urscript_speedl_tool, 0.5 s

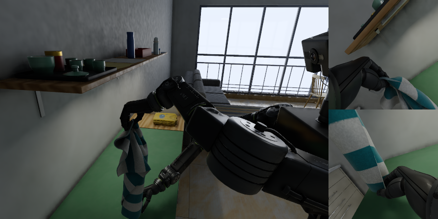R -83 658 568, -19 42 -89, -98 0 21, 1, tips 13 32 106, 18 45 106, 3 46 106, -11 45 102, -24 44 92. L -113 263 550, -37 93 3, 93 37 -7, 0, tips 11 -30 105, 18 -42 105, 2 -43 107, -10 -39 103, -23 -40 92. Base. Camera 1500, 1 35 94, 100 -2 0

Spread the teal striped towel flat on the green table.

speedl(in_tool([-0.001, 0.005, -0.001, 0.00, 0.00, 0.00]), a=5) # right
rq_move(255) # right
set_thumb([0.003, 0.037, -0.015]) # right
set_index([-0.003, -0.015, -0.006]) # right
set_middle([0.001, -0.011, -0.005]) # right
set_ring([0.000, -0.009, 0.000]) # right
set_little([0.000, -0.004, 0.000]) # right
speedl(in_tool([0.000, 0.000, 0.000, 0.00, 0.00, 0.00]), a=5) # left
rq_move(255) # left
set_thumb([0.000, 0.000, 0.000]) # left
set_index([0.000, 0.000, 0.000]) # left
set_middle([0.000, 0.000, 0.000]) # left
set_ring([0.000, 0.000, 0.000]) # left
set_little([0.000, 0.000, 0.000]) # left
set_base([0.000, 0.000, 0.000])
